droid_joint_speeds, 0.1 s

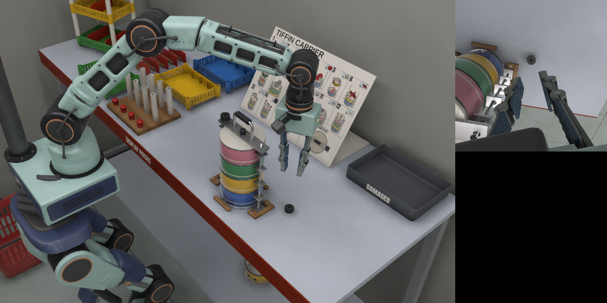R joints 44 39 -9 65 6 77 -79, 422 -452 170, 0 0 -100, 45 -89 0, 31. Torso joints 311. Base. Camera -319 -1124 1011, 48 61 -63, 78 -62 0

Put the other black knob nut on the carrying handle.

[0.11, 0.14, 0.18, 0.27, -0.07, -0.44, -0.71, 0.77, 0.000, 0.000, 0.000, 0.00]
